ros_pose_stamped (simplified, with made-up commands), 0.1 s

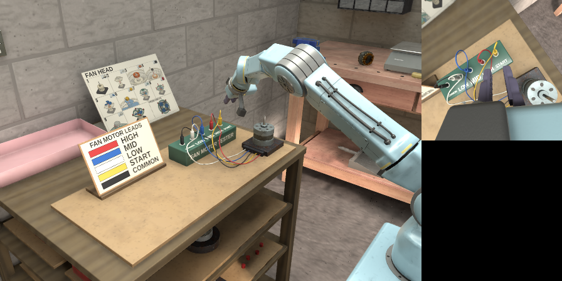R 798 -250 992, 62 -26 -74, -38 -92 0, 19. Base. Camera 18 790 1484, 57 -69 -45, -77 -64 0
pose: {position: {x: 0.7983, y: -0.2497, z: 0.9922}, orientation: {x: 0.916, y: -0.183, z: 0.351, w: 0.071}}
gripper: {position: 0.0188}
base: {forward: 0.0000, left: 0.0000, turn_left: 0.000}

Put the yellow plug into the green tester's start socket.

pose: {position: {x: 0.7888, y: -0.2456, z: 1.0116}, orientation: {x: 0.924, y: -0.183, z: 0.327, w: 0.070}}
base: {forward: 0.0000, left: 0.0001, turn_left: 0.000}
